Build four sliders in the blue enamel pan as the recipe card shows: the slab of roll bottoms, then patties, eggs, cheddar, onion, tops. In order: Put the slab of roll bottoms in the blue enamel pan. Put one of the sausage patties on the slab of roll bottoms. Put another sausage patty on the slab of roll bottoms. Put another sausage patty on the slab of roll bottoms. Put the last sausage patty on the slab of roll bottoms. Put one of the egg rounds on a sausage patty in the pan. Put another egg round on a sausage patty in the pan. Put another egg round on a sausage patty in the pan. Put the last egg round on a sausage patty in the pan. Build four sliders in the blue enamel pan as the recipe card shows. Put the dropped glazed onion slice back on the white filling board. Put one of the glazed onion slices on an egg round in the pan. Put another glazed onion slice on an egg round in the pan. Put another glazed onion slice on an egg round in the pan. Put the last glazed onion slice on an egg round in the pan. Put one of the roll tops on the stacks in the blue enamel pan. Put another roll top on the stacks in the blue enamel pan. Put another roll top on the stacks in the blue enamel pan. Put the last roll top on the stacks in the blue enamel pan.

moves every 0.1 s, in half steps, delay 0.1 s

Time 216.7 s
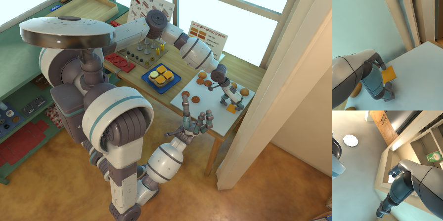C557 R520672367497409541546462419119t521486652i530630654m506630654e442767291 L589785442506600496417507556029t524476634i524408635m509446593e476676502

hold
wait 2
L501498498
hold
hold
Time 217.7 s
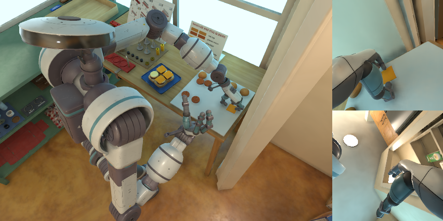C557 R520672367497409541546462419119t521486652i530630654m506630654e442767291 L589785442506600496417507556029t524476634i524408635m509446593e476676502

L502510501e503504497
L500500500
hold
hold
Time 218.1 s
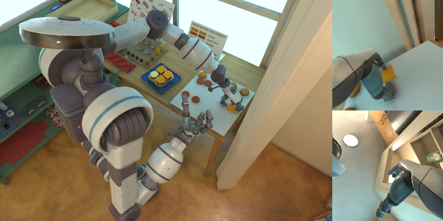C557 R520672367497409541546462419119t521486652i530630654m506630654e442767291 L589786442505600496418507556029t524476633i524408635m509446593e477675501

hold
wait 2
L504500499
L509500496
L510502494501498502500
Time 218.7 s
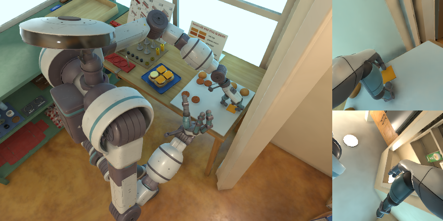C557 R520672367497409541546462419119t521486652i530630654m506630654e442767291 L590786442506600496417507556029t524476634i524408635m509446593e477675501

L509502496503498505500
L507502498505500505500
L502504499505500505500e506506491
hold
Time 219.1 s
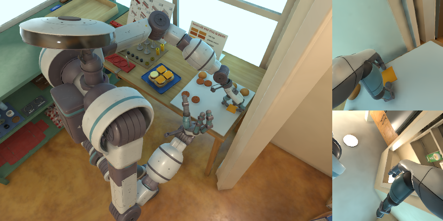C557 R520672367497409541546462419119t521486652i530630654m506630654e442767291 L591786441502600499417503556029t524476633i524408635m509446593e480675499

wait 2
Li500500501
Lt500499500i500502501
Lt500495500i500505501
Lt500492500i501508501
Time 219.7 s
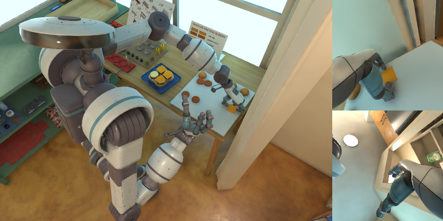C557 R520672367497409541546462419119t521486652i530630654m506630654e442767291 L591786441502600499417502555028t524476634i524408635m509446593e480676498

Lt500489500i501511500
Lt500499499i500502499
Lt500498499i500502499m500500496
Li500501499
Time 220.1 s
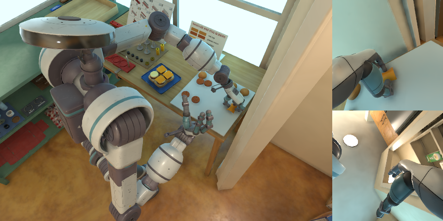C557 R520672367497409541546462419119t521486652i530630654m506630654e442767291 L591786441502600499417502555017t524468633i525415635m509446593e480676498

Lm500500496
Lt500498500i500502500m500500496
L501502498t500497500i500502500m500500496
Li500502500m500500496
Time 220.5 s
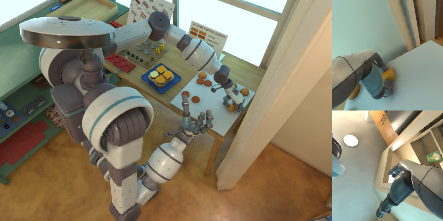C557 R520672367497409541546462419119t521486652i530630654m506630654e442767291 L591786441501600499417502555015t524467633i526417634m509446587e480676498

L500504500i500502500m500500496
Lt500498500i500502500
Lm500499497
L500502500t500498500i500502500
Li500502500
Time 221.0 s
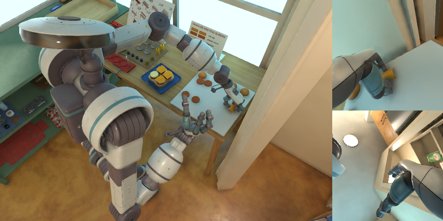C557 R520672367497409541546462419119t521486652i530630654m506630654e442767291 L591786441502600499417502555011t524464633i526420634m509445582e480676498

Lt500498500
hold
Lm500500501
Li500501500m500500503
Lt500498500i500502500m500500502
Lm500500501
Li500502500m500500498
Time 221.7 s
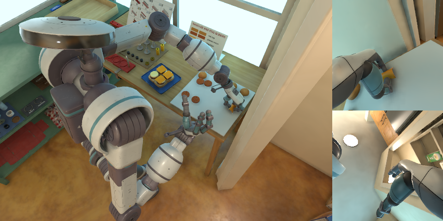C557 R520672367497409541546462419119t521486652i530630654m506630654e442767291 L591786441501600499417502555006t524461632i526423634m509445583e480676498

Lt500498500i500502500
L500500500
Li500502500
Lt500498500
L500496500i500502500
L500486500
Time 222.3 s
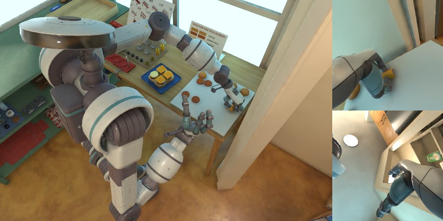C557 R520672367497409541546462419119t521486652i530630654m506630654e442767291 L591786441501600499417502555003t524459632i527425634m509445581e480676498

L499470502m500500501
L498446501m500500502
L491428504499502502500m500500503e491444520
L474420514i500500501m500501504e477432531
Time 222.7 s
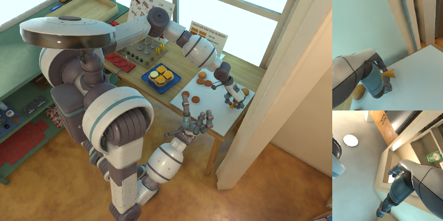C557 R520672367497409541546462419119t521486652i530630654m506630654e442767291 L591778441502600499417502555002t524458632i527426634m509445583e479671500

L452428527499502502500m500501504e457440546
L429452541500504500500m500500504e431476567
L410484551499506502500m500500504
L400504558498506501500t500500501
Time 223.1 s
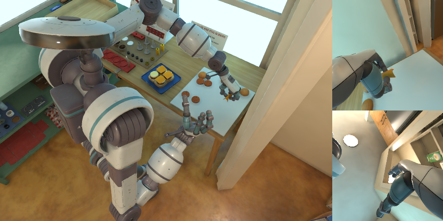C557 R520672366497409541546462419119t521486652i530630654m506630654e443767291 L579765448502600500418501557001t524458632i527426635m509446587e470659510

L404496559498506499500m500500502e410492565
L402500557499506502500m500500502e412492558
L401500554499506502500e410496553
L399504554499506504500e404502551
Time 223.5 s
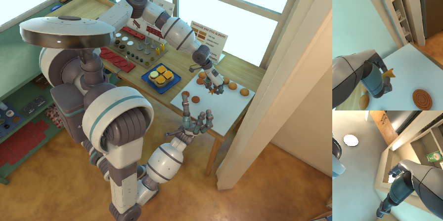C557 R520672367497409541546462420119t521486652i530630654m506630654e443767291 L558765460502600500421502561002t524458633i527426635m509446591e452658524

L400500556499506502500e401504546
L400504558499506502500e398508541
L402502559499506502500e393508536
L400502556499506504500e392512532
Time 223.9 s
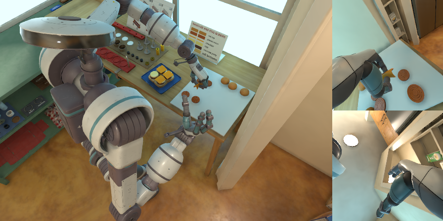C557 R520672367497409541546462420119t521486652i530630654m506630654e442767291 L537765472502600500423502564001t524458633i527426635m509446591e430658534

L401502554499506502500e390512527
L400502556499506502500m500500501e389512522
L402500559499506502500e386510515
L400504556499506504500e388512510
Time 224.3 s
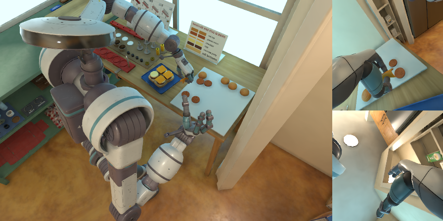C557 R520672367497409541546462420119t521486652i530630654m506630654e443767291 L516765484502600499426502567001t524458633i527426635m509446591e406659540

L400502556499506502500e388510501
L400502556499506502500e389510498
L400500556499506502500e390508492
L400504556499506502500e394508486
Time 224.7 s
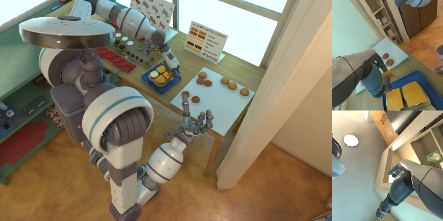C557 R520672367497409541546462420119t521486652i530630654m506630654e443767291 L495765496501600499429502570001t524458633i527426635m509446592e382661540

L404500559499506502500e399506482
L405504556499506502500e408504480
L413508549499506502500
L439514536
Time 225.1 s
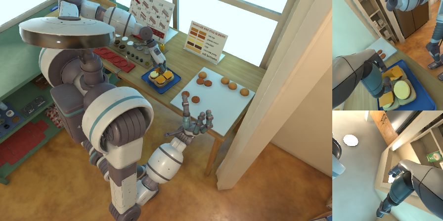C557 R520672367497409541546462420119t521486652i530630654m506630654e442767291 L474765507502600499432502573001t524458633i527426635m509446592e360663537

L465520522501502502500
L485518509
hold
L500502500499500502500
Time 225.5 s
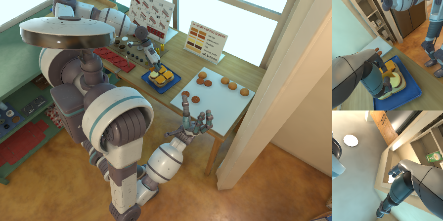C557 R520672367497409541546462419119t521486652i530630654m506630654e442767291 L468768511501600499433501574001t524458633i527426635m509446592e352664534

hold
L499502502
L499516502
L500530500
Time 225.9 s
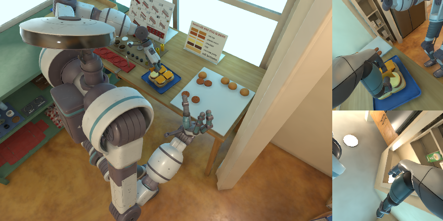C557 R520672367497409541546462419119t521486652i530630654m506630654e442767291 L468769511500600499433501574001t524458633i527426635m509446592e352664534

L499538498
L499534498
L498522499
hold
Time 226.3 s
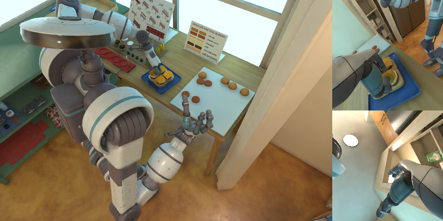C557 R520672367497409541546462419119t521486652i530630654m506630654e442767291 L467776511500600499433501574001t524458633i527426635m509446592e354667535

L500500500
hold
hold
Lt500504501i499495501
Lt500512502i498487501m500500501
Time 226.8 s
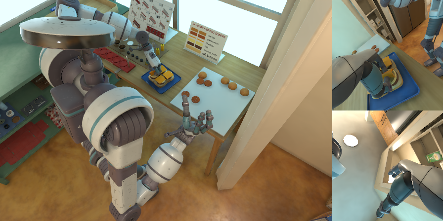C557 R520672367497409541546462419119t521486652i530630654m506630654e442767291 L467776511500600499433501574002t524458633i527426635m509446592e355667535

Lt500517502i497482501
Li498486500
Lt500510501i499492500
Lt500504499
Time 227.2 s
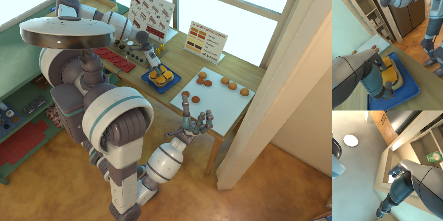C557 R520672367497409541546462419119t521486652i530630654m506630654e442767291 L467776511500600499433501574027t524474635i524408636m509446593e355667535

Lt500502499
hold
hold
L500488500
L500474500e494486498
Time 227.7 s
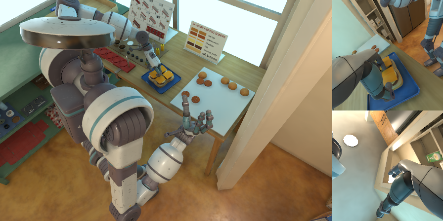C557 R520672367497409541546462419119t521486652i530630654m506630654e442767291 L467776511500600499433501574030t524477635i524407636m509446593e355667535

L500458500e488480497
L500450500e485482496
L500458500
L500470500
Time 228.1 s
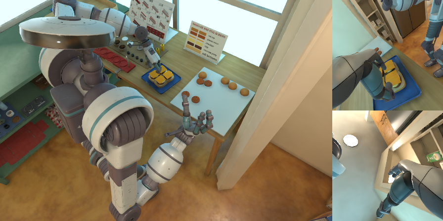C557 R520672367497409541546462419119t521486652i530630654m506630654e442767291 L467767511501600499433501574030t524477635i524407636m509446593e352664534

L500484500
hold
hold
hold
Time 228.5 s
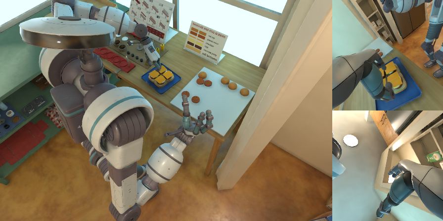C557 R520672367497409541546462419119t521486652i530630654m506630654e442767291 L467764511500600499433501574030t524477635i524407636m509446593e350663534

Lt500501501i500499502m500500501
Lt501506509i501491511m499498514
Lt501519517i504478517m498486538
Lt501528516i504469513m499452556
Lt498529508i506475506m501429545
